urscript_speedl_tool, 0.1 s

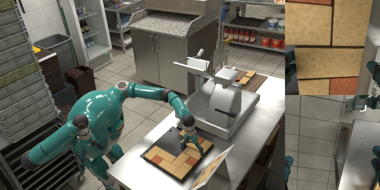R -362 929 861, 0 100 0, 48 0 88, 126, tips 0 -75 146, 12 74 147, -12 74 147. L 172 1150 1043, 10 99 -10, 73 -14 -67, 116, tips 0 67 145, 12 -66 147, -12 -66 147. Base. Camera 1190, -6 56 83, 99 12 0

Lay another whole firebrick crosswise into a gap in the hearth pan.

speedl(in_tool([0.000, 0.000, 0.000, 0.00, 0.00, 0.00]), a=5) # right
rq_move(0) # right
set_thumb([0.000, 0.000, 0.000]) # right
set_index([0.000, 0.000, 0.000]) # right
set_middle([0.000, 0.000, 0.000]) # right
speedl(in_tool([0.001, -0.002, -0.026, 0.00, 0.00, 0.00]), a=5) # left
rq_move(24) # left
set_thumb([0.000, 0.000, 0.000]) # left
set_index([0.000, 0.000, 0.000]) # left
set_middle([0.000, 0.000, 0.000]) # left
set_base([0.000, 0.000, 0.00])
